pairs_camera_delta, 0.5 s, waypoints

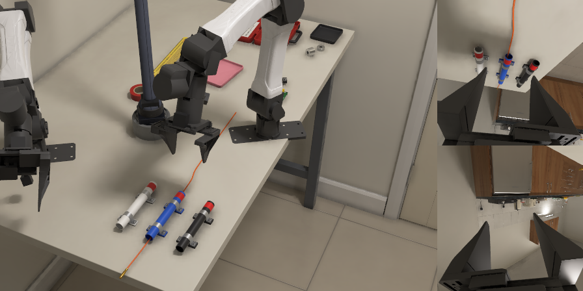R -411 126 1296, 18 84 -52, 95 -1 30, 75. L -66 19 1437, -16 94 30, 92 25 -29, 75. Camera 1836, 1 -77 -64

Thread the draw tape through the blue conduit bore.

L: position x=+4 y=-16 z=-6 grip=-1
